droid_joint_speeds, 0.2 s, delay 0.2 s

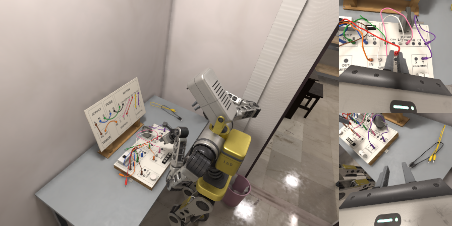R joints 117 124 -114 117 118 -68 -60, 306 -402 1018, 49 57 -66, 76 -65 0, 36. L joints 16 -3 -51 134 -16 -115 30, 347 -1 987, 61 -14 -78, -22 -98 0, 11. Torso joints 452. Base. Camera -43 828 1960, 31 -71 -63, -86 -49 12

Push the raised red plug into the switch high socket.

[0.00, 0.00, -0.01, 0.00, 0.00, 0.01, 0.00, 0.68, -0.20, 0.20, -0.06, -0.19, -0.01, 0.43, 0.17, 1.00, 0.003, 0.000, 0.000, 0.00]
